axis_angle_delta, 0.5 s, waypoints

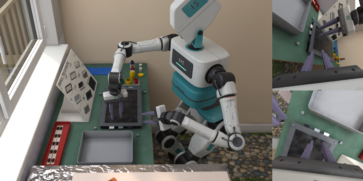R 530 -49 804, 0 0 -100, 98 -18 0, 39. L 402 58 824, 26 -82 -52, -4 -54 84, 34. Base. Camera 1020 1228 1949, -35 -73 -58, -90 44 -1

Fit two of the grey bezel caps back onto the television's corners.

right position: -0.7 -16.3 0.0; rotation: -0.01 0.00 1.00 33.8
left position: 3.6 2.4 -1.1; rotation: 0.94 0.09 -0.32 34.7
base: 0.0 0.0 0.0
